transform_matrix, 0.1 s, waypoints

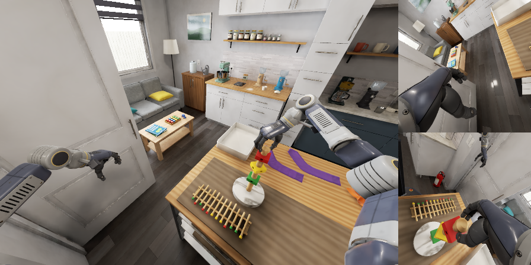R 571 -310 1274, 0 1 -100, -6 100 1, 40, tips 15 19 125, 24 74 126, 6 74 126, -10 40 66, -22 39 59. L 498 401 1212, 2 3 -100, -98 20 -1, 74, tips 15 -2 124, 24 -91 125, 7 -91 126, -10 -40 66, -21 -39 60. Base. Head 0 37. Camera 123 1 1709, 79 0 -61, 0 -100 0
right matrix: -0.998 -0.059 -0.004 0.571 -0.059 0.998 0.006 -0.310 0.004 0.006 -1.000 1.274; gripper: 0.040; thumb: 0.015 0.019 0.125; index: 0.024 0.074 0.126; middle: 0.006 0.074 0.126; ring: -0.010 0.040 0.066; little: -0.022 0.039 0.059
left matrix: -0.201 -0.979 0.019 0.498 -0.979 0.202 0.028 0.401 -0.031 -0.013 -0.999 1.212; gripper: 0.074; thumb: 0.015 -0.002 0.124; index: 0.024 -0.091 0.125; middle: 0.007 -0.091 0.126; ring: -0.010 -0.040 0.066; little: -0.021 -0.039 0.060
base: 0.000 0.000 0.000
head: 0.001 0.650

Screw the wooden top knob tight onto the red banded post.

right matrix: -0.999 -0.043 -0.001 0.569 -0.043 0.999 -0.003 -0.312 0.001 -0.003 -1.000 1.274; gripper: 0.028; thumb: 0.015 0.024 0.125; index: 0.024 0.068 0.126; middle: 0.007 0.066 0.126; ring: -0.010 0.040 0.065; little: -0.021 0.039 0.059
left matrix: -0.192 -0.981 0.020 0.496 -0.981 0.193 0.028 0.400 -0.032 -0.014 -0.999 1.212; index: 0.024 -0.092 0.125; little: -0.022 -0.039 0.059
head: 0.014 0.654
